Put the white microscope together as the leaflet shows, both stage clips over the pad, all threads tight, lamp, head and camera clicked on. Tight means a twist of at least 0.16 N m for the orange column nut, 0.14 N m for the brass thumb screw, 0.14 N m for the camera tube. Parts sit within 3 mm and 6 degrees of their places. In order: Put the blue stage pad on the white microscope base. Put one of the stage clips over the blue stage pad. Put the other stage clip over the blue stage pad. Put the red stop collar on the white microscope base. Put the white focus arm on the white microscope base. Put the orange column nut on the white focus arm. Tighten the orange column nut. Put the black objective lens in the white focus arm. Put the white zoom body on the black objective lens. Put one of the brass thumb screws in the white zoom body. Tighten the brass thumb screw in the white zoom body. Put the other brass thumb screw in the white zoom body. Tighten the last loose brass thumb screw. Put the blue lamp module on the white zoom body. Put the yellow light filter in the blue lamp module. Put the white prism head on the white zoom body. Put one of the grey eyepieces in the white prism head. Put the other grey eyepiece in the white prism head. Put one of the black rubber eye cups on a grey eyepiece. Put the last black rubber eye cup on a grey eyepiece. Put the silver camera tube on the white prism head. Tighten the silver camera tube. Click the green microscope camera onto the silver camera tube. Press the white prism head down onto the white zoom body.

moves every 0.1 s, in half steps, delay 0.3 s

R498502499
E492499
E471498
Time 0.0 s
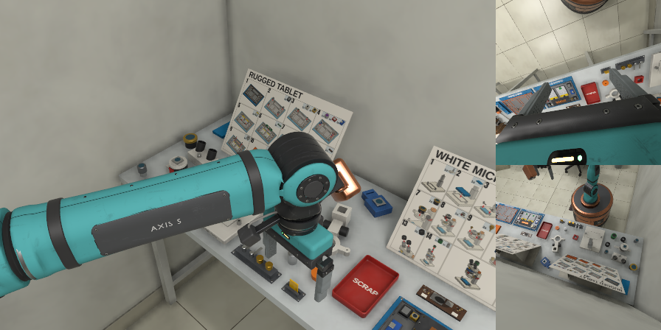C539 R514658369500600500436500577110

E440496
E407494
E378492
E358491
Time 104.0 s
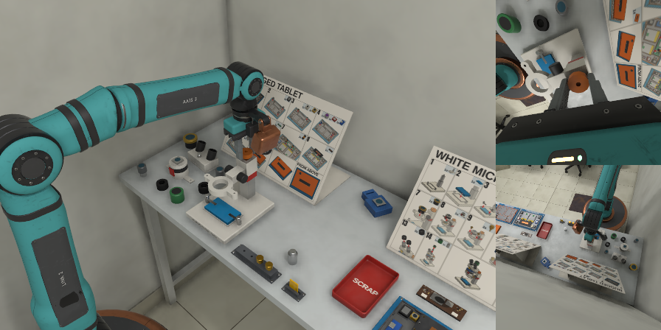C539 R492692501500600500589500545036

R500500496500578500500
R499500496500546500500
hold
hold
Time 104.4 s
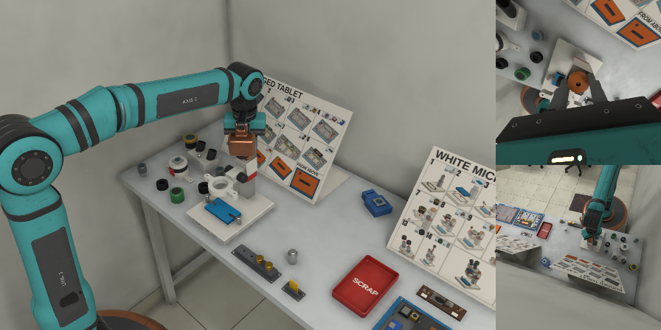C539 R492692501500600500599500485036

hold
hold
R500500496500500500510
hold
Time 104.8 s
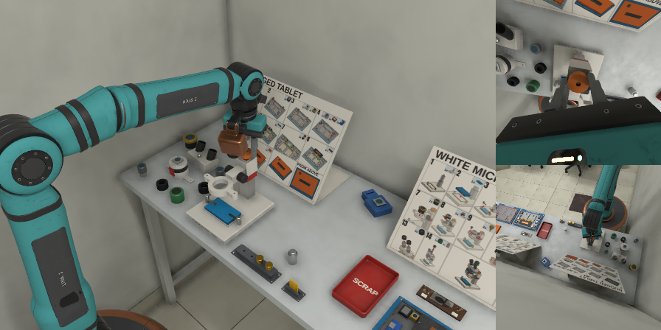C539 R492692501500600500594500465036

hold
R499500498
hold
hold
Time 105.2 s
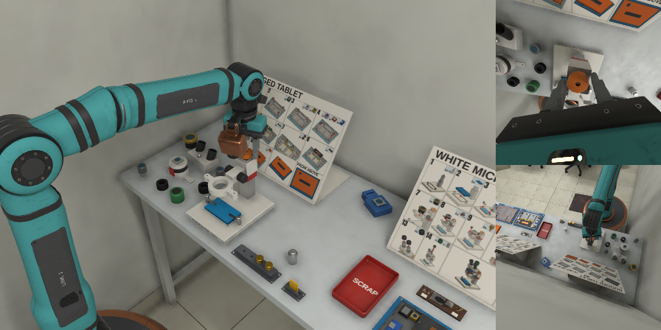C539 R492693501500600500594500465046

hold
R501500497500482500500
R501500497500462500500
R501498497500428500500
R499498496500400500500
R499498496500380500500
R500500496500372500500
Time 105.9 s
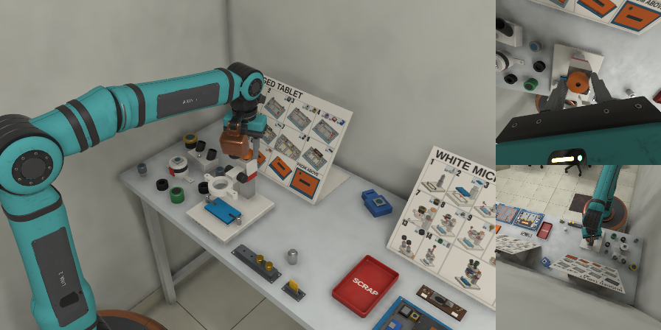C539 R492693501500600500596500473046

R501500496500370500500
R499500497500370500500
R499498497500370500500
R498498496501370499500
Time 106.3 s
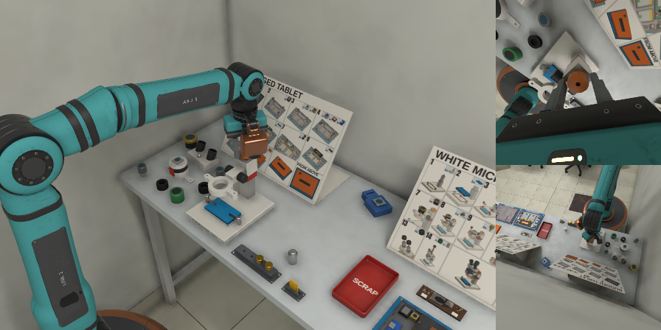C539 R492693501500600500594500534046

R499498496502370499500
R498498496502370499500
R499498498500370500500
R500498498500370500500
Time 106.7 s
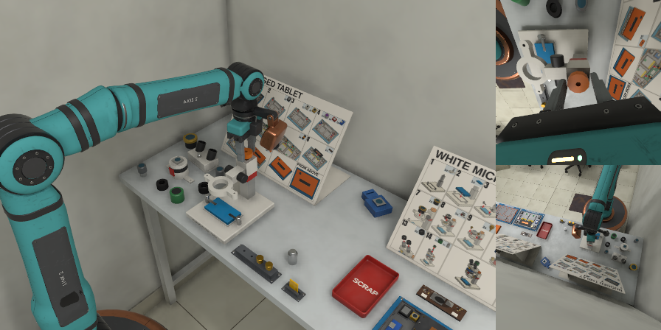C539 R492693501500600499537501593046

R500500498500370500500
R501500498500370500500
R501500498500368500500
R500500497500368500500
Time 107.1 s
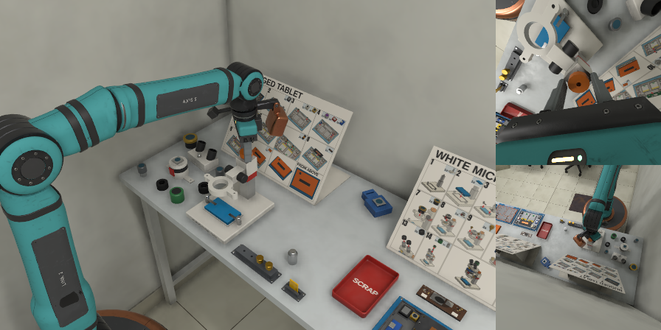C539 R492692501500600499463501593046

R500500497501370501500
R500498496501370502500
R501498496501370502500
R499498496500370500500
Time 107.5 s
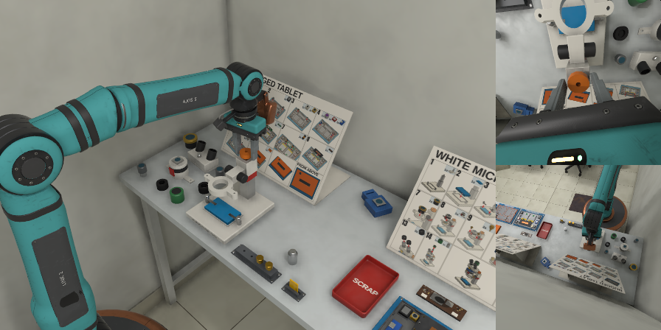C539 R492693501501600499414501551046

R500500496500370500500
R500500498500370500500
R501500498500370500500
R501498498500370500500
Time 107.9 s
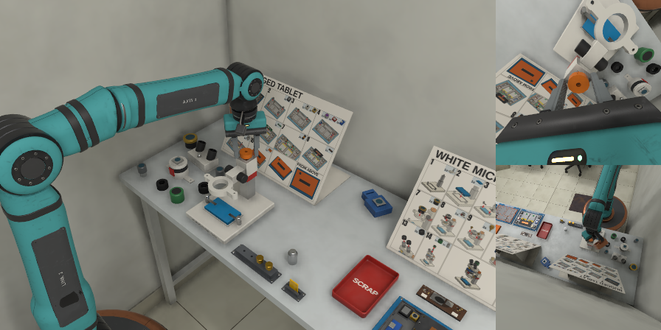C539 R492692501500600500405500469046

R500500497500370500500
R499500498498374501500
R499500498498394501500
R500500498500420500500
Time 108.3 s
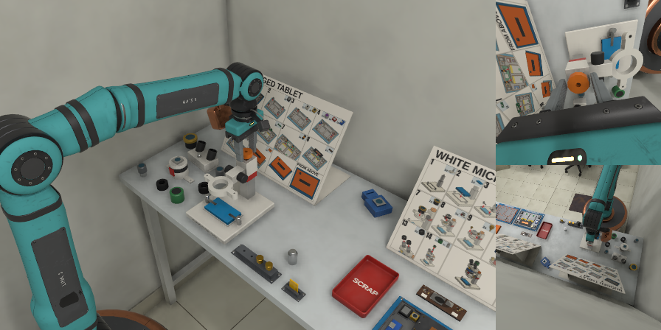C539 R492693501501600500444500417046

R500500498500454500500
hold
hold
hold
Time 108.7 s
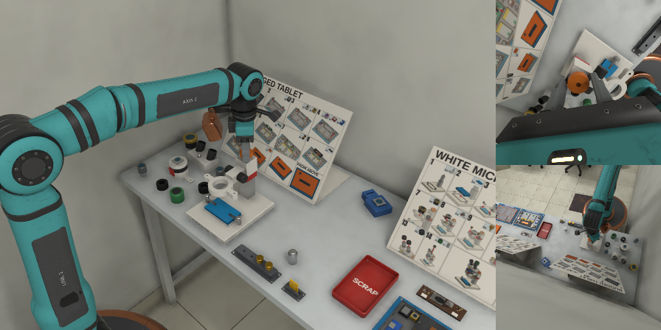C539 R492693501500600500508500400046

hold
R501498496500500500497
hold
R500498498500500500497
